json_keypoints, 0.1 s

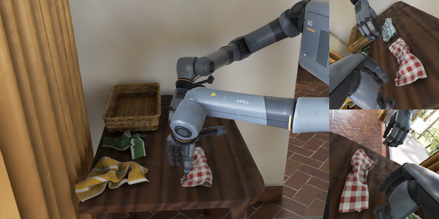R 568 -12 109, 0 0 -100, 39 92 0, 31, tips 17 23 124, 26 71 125, 6 71 125, -15 71 121. L 587 241 111, 0 0 -100, -18 98 0, 31, tips 17 -23 123, 26 -70 125, 6 -71 125, -15 -71 121. Base. Camera 647 1064 648, -1 -92 -40, -100 3 -4
{"right": {"points": [567.2, -12.5, 228.8, 557.7, -36.0, 108.8, 577.4, 11.2, 108.9], "thumb": [16.9, 23.2, 123.8], "index": [25.7, 70.8, 124.6], "middle": [5.6, 70.8, 124.6], "ring": [-14.7, 70.8, 121.1]}, "left": {"points": [586.7, 240.8, 231.2, 582.7, 266.0, 111.2, 591.7, 215.8, 111.2], "thumb": [16.6, -23.0, 123.4], "index": [25.7, -70.4, 124.8], "middle": [5.6, -70.7, 124.7], "ring": [-14.7, -70.6, 121.3]}, "base": [0.0, 0.0, 0.000]}

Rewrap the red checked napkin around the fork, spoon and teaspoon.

{"right": {"points": [573.9, -21.1, 227.3, 567.8, -45.5, 107.3, 580.8, 3.7, 107.4], "thumb": [17.0, 22.9, 123.9], "index": [25.8, 70.4, 124.6], "middle": [5.6, 70.7, 124.7], "ring": [-14.7, 70.8, 121.3]}, "left": {"points": [585.8, 234.6, 228.9, 582.0, 260.0, 108.9, 590.9, 209.5, 108.9], "thumb": [16.7, -22.7, 123.4], "index": [25.6, -70.5, 124.8], "ring": [-14.6, -69.9, 121.2]}}
